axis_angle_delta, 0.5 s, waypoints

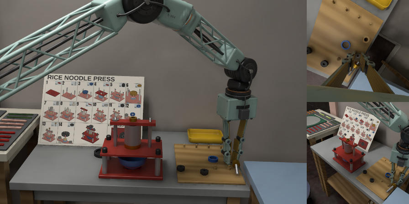R 1015 108 793, 0 0 -100, 100 -8 0, 22. Camera 194 -965 1406, 40 87 -30, 91 -41 3

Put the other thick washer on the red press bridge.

position: -11.9 2.6 10.9; rotation: 0.00 0.01 1.00 23.4; gripper: 1.2
